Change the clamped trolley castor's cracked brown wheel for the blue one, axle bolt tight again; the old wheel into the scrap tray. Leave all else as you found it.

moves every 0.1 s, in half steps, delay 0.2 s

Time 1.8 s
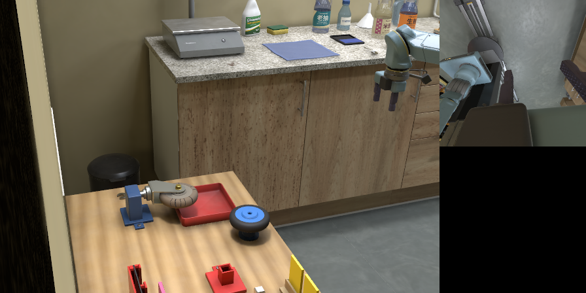C526 R629649617501600500470500595072e684603556

hold
B503500500
B510500500
B520500500
B530501500
B539501500
B548500501
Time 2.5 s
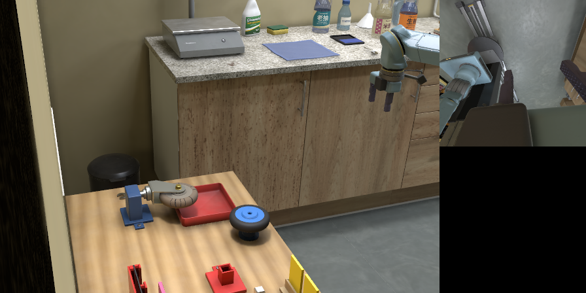C526 R624649615501600500470500595072e680603555

B554501501
B558501500
B562500500
B564501500
B564501501
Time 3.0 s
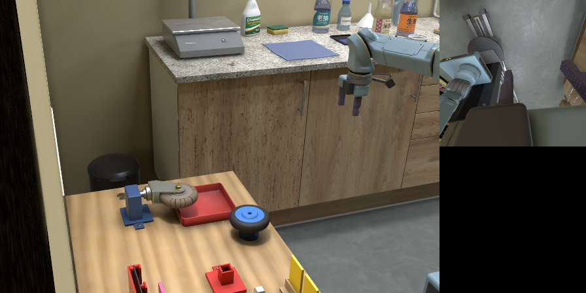C526 R597649606501600500470500595072e654603546

B564501501
B561501500
B557500500
B551501500
B543501501
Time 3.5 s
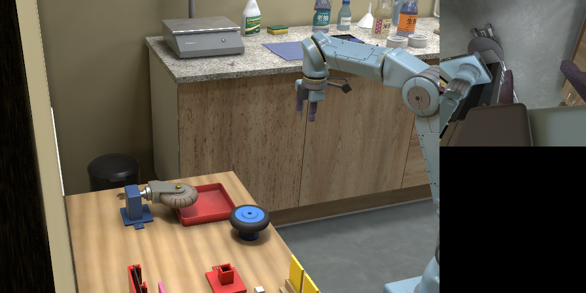C526 R563649595501600500470500595072e621603535

hold
hold
hold
hold
hold
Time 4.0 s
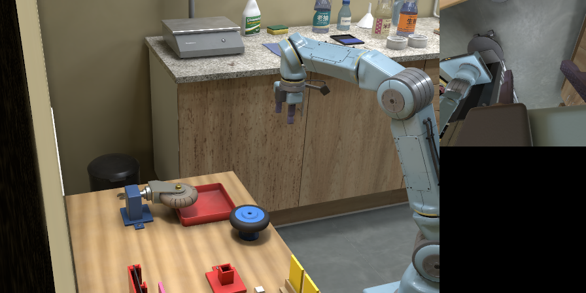C526 R551649591501600500470500595072e605603530

hold
hold
R500498500
R500492500e500492500
R500484500e500482500
R500476500e500474500
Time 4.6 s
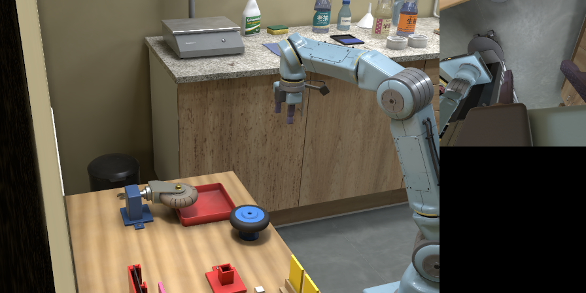C526 R550649590501600500470500595072e605603530

R500468500e500466500
R500458500e500460500
R500452500e500458500
R500450500e500460500
R500454500e500460500
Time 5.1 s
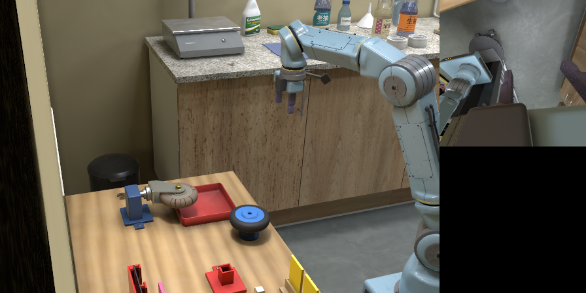C526 R550640590501600500470500595072e605595530

R500460500e500460500
R500460500e500460500
R500458500e500460500
R500462500e500460500
R500462500e500460500
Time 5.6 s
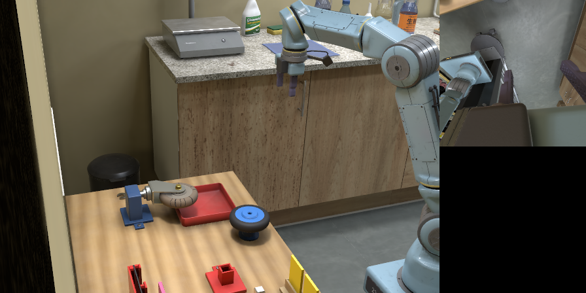C526 R550627590501600500470500595072e605584530

R500460500e500460500
R500462500e500460500
R500460500e500460500
R500460500e500460500
R500462500e500460500
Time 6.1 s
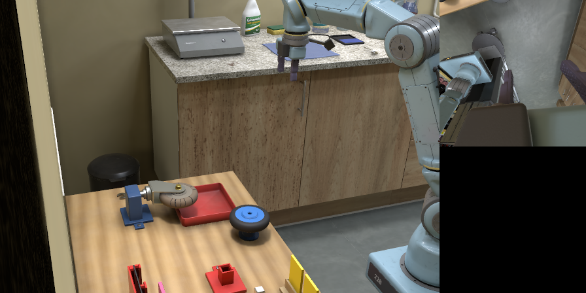C526 R550616590501600500470500595072e605573530

R500462500e500460500
R500458500e500460500
R500460500e500460500
R500462500e500460500
R500462500e500460500
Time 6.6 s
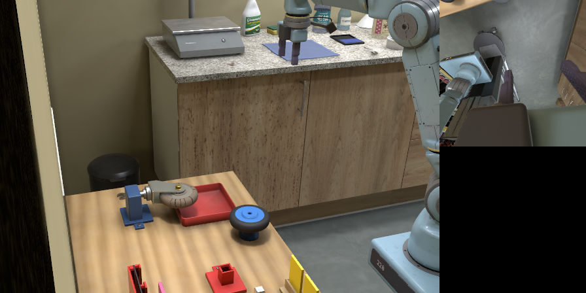C526 R550605590501600500470500595072e605561530

R500458500e500460500
R500460500e500460500
R500460500e500460500
R500460500e500460500
R500460500e500460500
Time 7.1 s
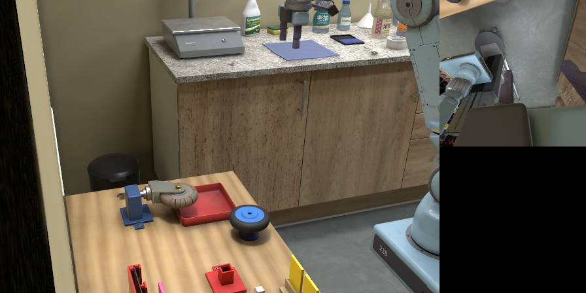C526 R550594590501600500470500595072e605550530

R500462500e500460500
R500470500e500460500
R500478500e500464500
R500486500e500478500
R500494500
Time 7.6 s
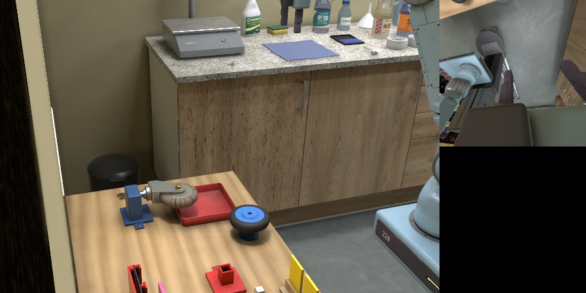C526 R550584590501600500470500595072e605539530

hold
hold
hold
R489510493500500500478
R476524484
R455542472
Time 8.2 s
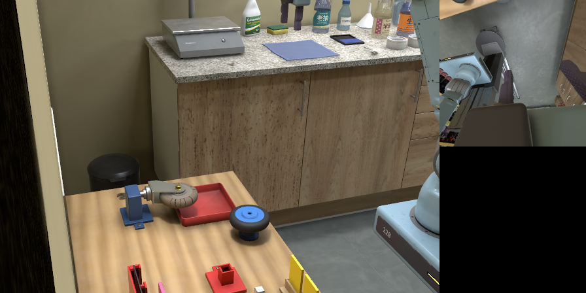C526 R550583590501600500470500595072e605537530

R440560460
R429570453
R427572451
R427572451500502500500
R427572451
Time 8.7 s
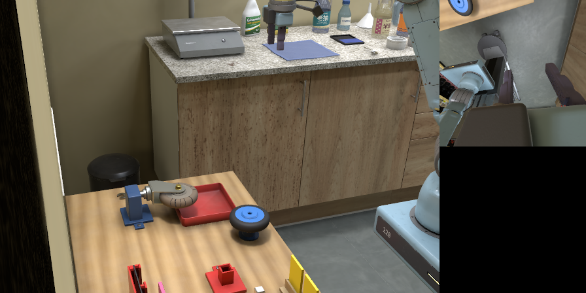C526 R537596582501600500470500595050e598539528

R425574451
R425574453
R425572451500500502500
R425572451
R427572453
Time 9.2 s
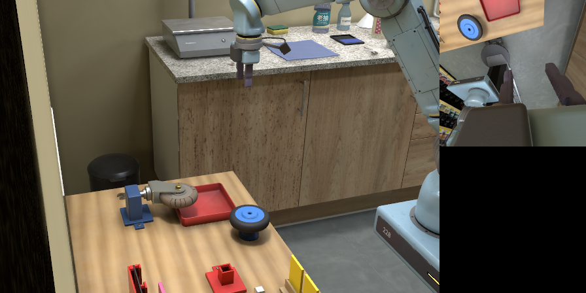C526 R517617569501600500470500596050e584546526

R427574451
R425574449500502502500
R425574449
R427572453
R427572451
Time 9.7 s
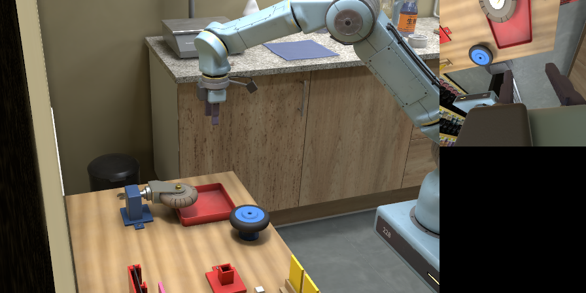C526 R496637555500600500471500596050e567558523

R427574451
R433572456
R449564467
R466554477
R483536490
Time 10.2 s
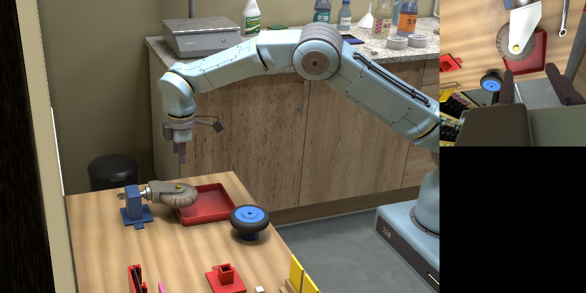C526 R477658542500600500471500596050e550578519

R494522497
R498508500
hold
hold
hold
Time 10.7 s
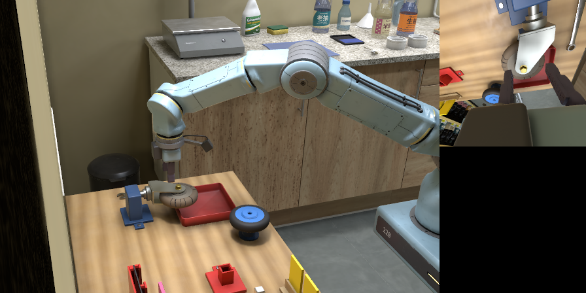C526 R472667538500600500471500596050e545586518

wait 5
R498504516500500500492
R493510535500498502500
R486520566498498504500
R478528588497496508500
R476536605497494508500
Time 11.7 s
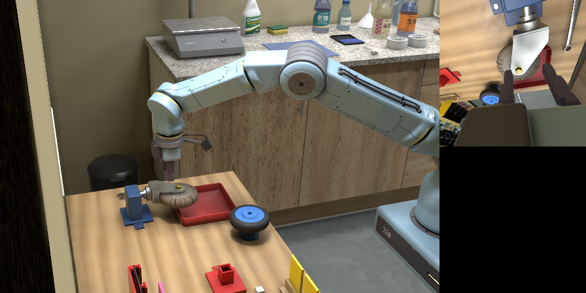C526 R471668542499600500471500596042e545587520

R476542603497494508500
R480552586497496508500
R484556566499498506500
R490542537500498504500
R495528515
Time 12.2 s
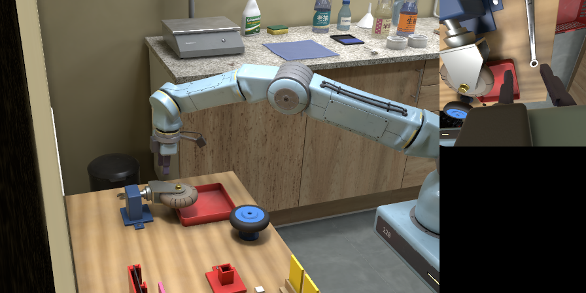C526 R465679568492600497467501594042e542605539

R498512504500500502500
hold
hold
R500500500
hold
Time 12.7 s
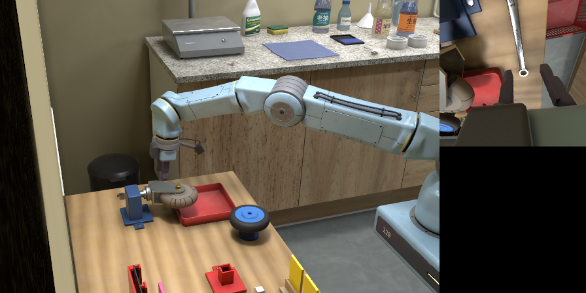C526 R464685573490599497466500594042e541613543

hold
R498508500500500502479
R494516503498500502500
R490526505498500502500
R489536507498500504500
R492536505
R496532502
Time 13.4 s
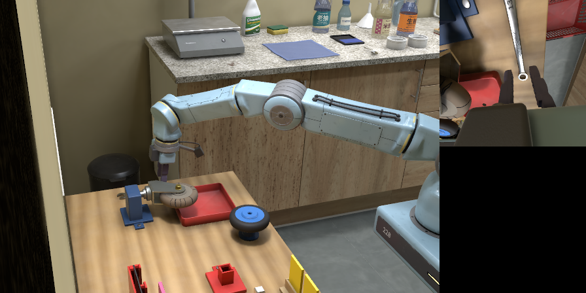C526 R463689574489599496466500594021e541617544

R498524500
R498518500
R500512500
R500506500500500502500
hold
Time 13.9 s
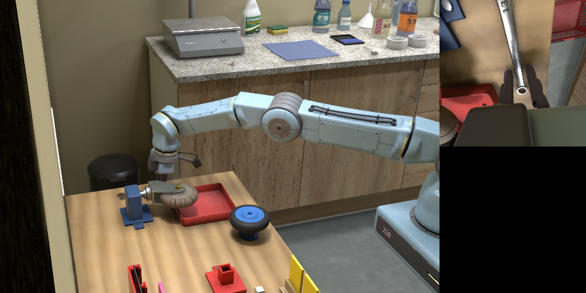C526 R462697574488599495466500594021e541625545

hold
R500504500500500498479
hold
hold
hold
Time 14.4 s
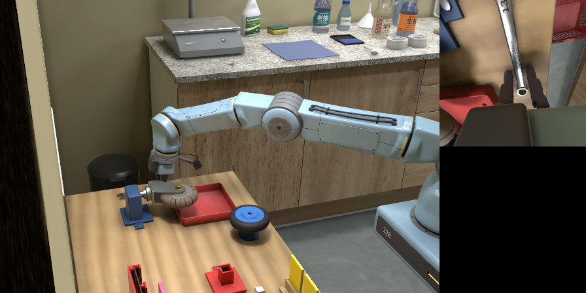C526 R462697574487599495466500594021e541625545

hold
hold
hold
hold
hold
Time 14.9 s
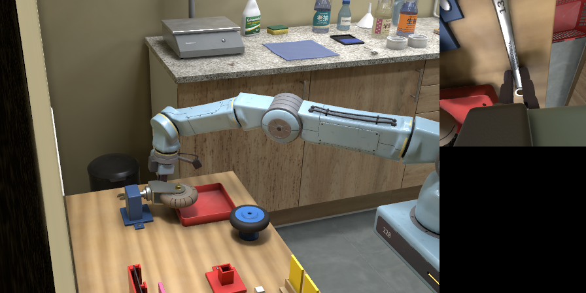C526 R462697574487599495466500594012e541625545

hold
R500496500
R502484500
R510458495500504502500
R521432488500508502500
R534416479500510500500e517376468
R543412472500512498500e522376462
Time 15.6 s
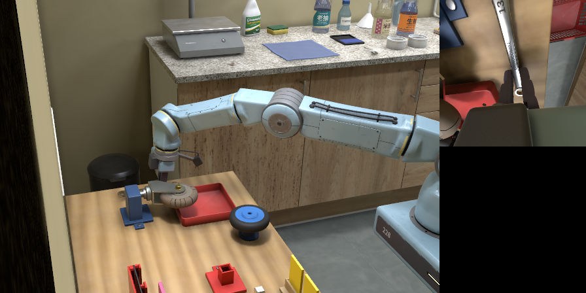C526 R463693574487599496467500594012e541619545

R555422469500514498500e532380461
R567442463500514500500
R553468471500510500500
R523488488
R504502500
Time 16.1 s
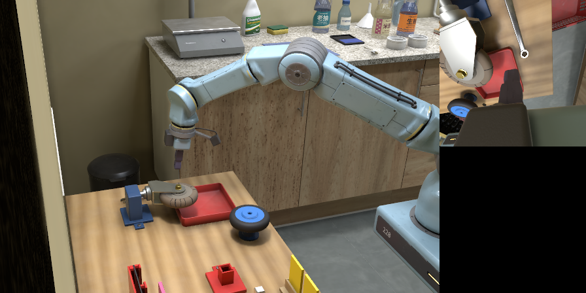C526 R476672566486599497479500598000e549585535

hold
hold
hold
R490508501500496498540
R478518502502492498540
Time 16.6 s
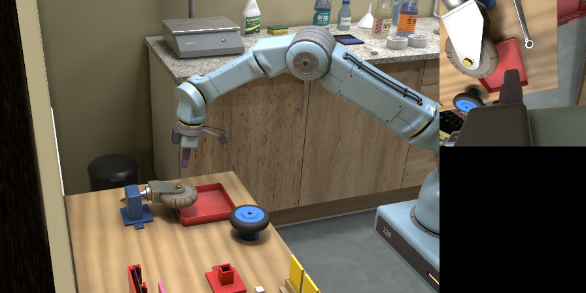C526 R479671564486599498480500598000e551581533

R460536504502486496540
R446548503501480492532
R448554505503480492500
R460548504502484496500
R476532502500492498500
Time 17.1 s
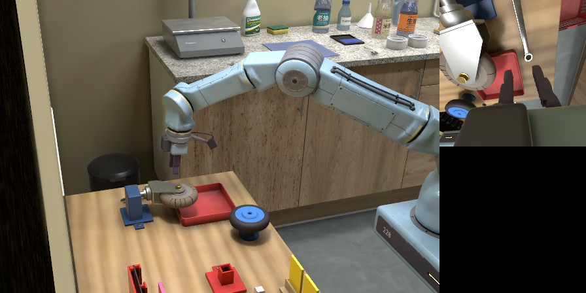C526 R471678565491600497470500595037e545595536

R490518503
R496508498500498500500
hold
R500502500
hold
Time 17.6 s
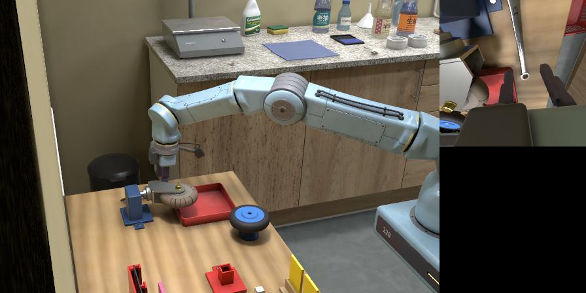C526 R465686566494600497463500593042e540610538

hold
hold
R496510502500502500479
R490520505
R487534507
R487540509
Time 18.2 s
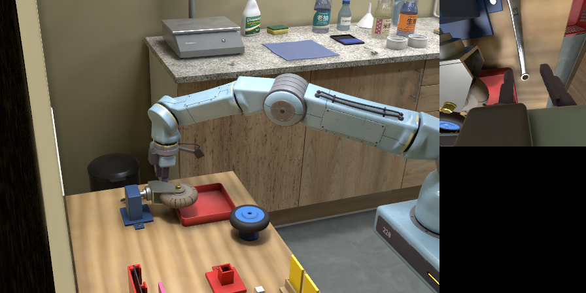C526 R464686566493600497463500593040e540611538

R493540507
R496530502
R498518500
R500510500
R500504500
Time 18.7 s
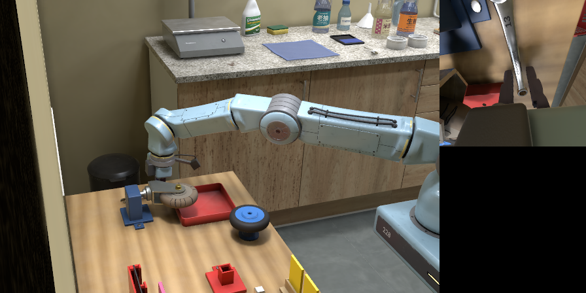C526 R462696568494600497463500593021e539624540

hold
hold
R500502500500500500479
hold
hold
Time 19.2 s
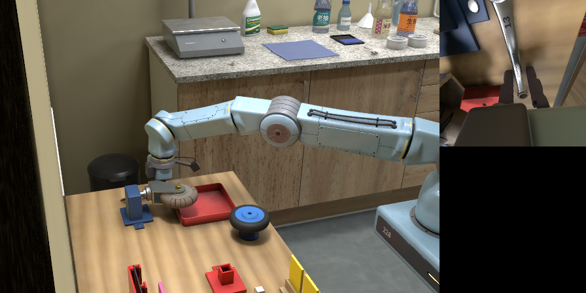C526 R462697568494600497463500593021e539625540

hold
hold
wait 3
R500494500
R500480500
R500452500
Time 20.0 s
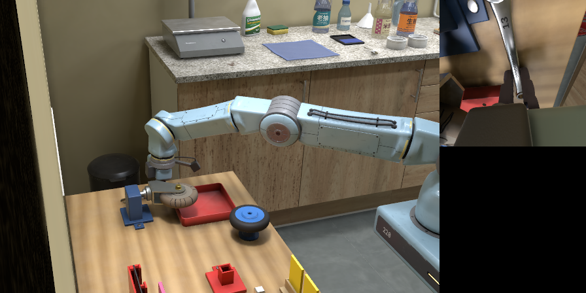C526 R462697568493600497463500593012e539625540

R502424500
R506404497500502500500
R514400495
R529428487500506500500
R542464482500510500500
